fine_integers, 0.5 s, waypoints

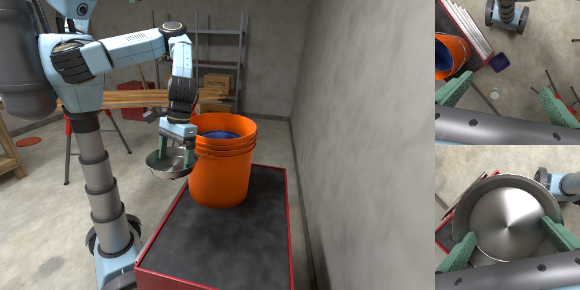R 210 -503 293, -19 -6 -98, -29 96 -1, 106. L 290 80 759, 0 0 -100, 0 100 0, 110. Camera 26 -1038 628, 47 76 -45, 86 -52 3
21022,-50255,29282,4232,-29100,515,10611,28968,7973,75882,9,-31413,9,11000

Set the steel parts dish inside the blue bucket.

23090,-49382,33985,15052,-25541,1541,10993,28950,7991,75893,4,-31415,13,11000
